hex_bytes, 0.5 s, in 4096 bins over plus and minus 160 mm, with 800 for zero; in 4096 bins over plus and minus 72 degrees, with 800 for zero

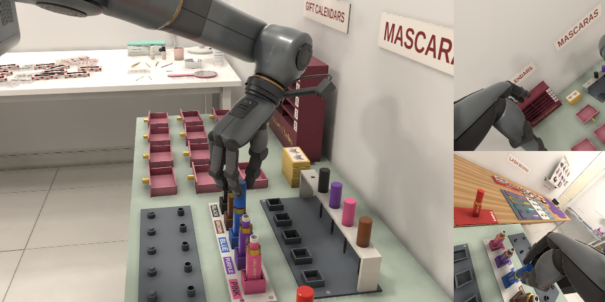R 22 333 654, -1 100 0, -77 0 -64, 13, tips 16 30 124, 25 60 125, 6 60 125, -13 40 66. L -25 57 1043, 0 100 0, -99 0 -12, 96, tips 17 13 122, 29 -106 123, 6 -107 125, -18 -107 121. Base. Camera 448, 0 39 92, 100 0 0

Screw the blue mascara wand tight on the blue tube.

80C8098098017FE94AFFF8138A37CF7F37A47E98007CC7E48008017B8800800800800800800000800800800800800800800800800800800800800800800
